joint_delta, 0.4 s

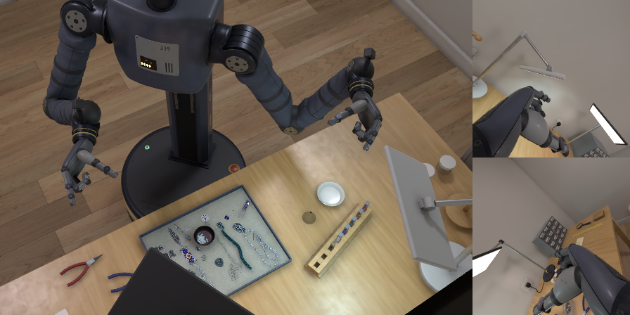R joints 21 18 -35 133 -9 -62 122, 530 -28 321, 58 81 -8, 81 -58 -5, 72, tips 15 -12 123, 15 106 124, 6 44 74, -10 40 68, -22 39 60. L joints -3 28 95 127 86 -87 65, 264 547 415, 89 -46 0, -46 -89 0, 62, tips 15 6 125, 15 -98 126, 6 -44 75, -10 -40 66, -22 -39 60. Torso joints 660. Camera 1058 429 1495, -51 -10 -85, -26 97 4

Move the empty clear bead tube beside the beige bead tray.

R500500500500500500500499t500500500i500500500m500500499r500500498l501500499 L493438435559331548530476t500483500i500519500m500500500r500500500l501500500
